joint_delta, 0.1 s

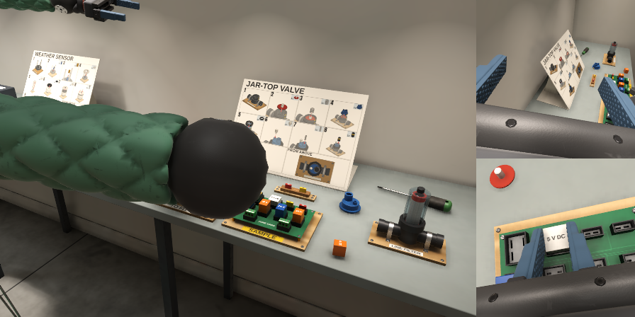R joints 89 60 -116 128 -157 49 78, 702 -216 52, 68 24 -69, 34 -94 0, 26. L joints 120 64 -111 125 58 -10 -145, 744 156 482, 63 -76 -16, -77 -60 -21, 110. Torso joints 705. Base. Camera 137 -977 577, 62 64 -44, 72 -69 1

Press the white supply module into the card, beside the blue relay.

R499499500499499500501515 L500500500500500500500500 B500500500
